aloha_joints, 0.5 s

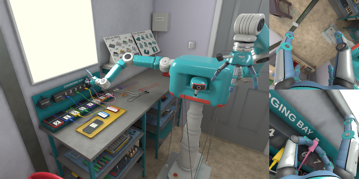R joints 50 92 -83 76 -164 80 33, 364 -862 217, -1 -100 -6, -100 1 -1, 11, tips 0 -12 111, 91 0 113, 0 12 111, -91 0 113. L joints 127 36 -104 30 -52 113 -69, 538 219 488, 0 -1 -100, 0 -100 1, 126, tips 0 73 123, 73 0 123, 0 -73 123, -73 0 123. Torso joints 513. Base. Camera 1248 224 741, -75 -50 -42, -55 84 -2
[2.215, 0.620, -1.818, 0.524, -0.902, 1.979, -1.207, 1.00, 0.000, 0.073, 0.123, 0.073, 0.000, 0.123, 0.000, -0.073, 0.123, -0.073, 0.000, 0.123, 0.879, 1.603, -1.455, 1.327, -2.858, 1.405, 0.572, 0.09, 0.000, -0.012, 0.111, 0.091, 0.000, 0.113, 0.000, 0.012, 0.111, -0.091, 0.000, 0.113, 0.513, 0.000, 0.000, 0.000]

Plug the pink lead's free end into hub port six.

[2.215, 0.613, -1.819, 0.515, -0.903, 1.982, -1.208, 1.00, 0.000, 0.073, 0.123, 0.073, 0.000, 0.123, 0.000, -0.073, 0.123, -0.073, 0.000, 0.123, 0.884, 1.572, -1.494, 1.253, -2.853, 1.353, 0.592, 0.00, 0.000, -0.006, 0.107, 0.091, 0.000, 0.112, 0.000, 0.003, 0.104, -0.091, 0.000, 0.113, 0.513, 0.000, 0.000, 0.001]
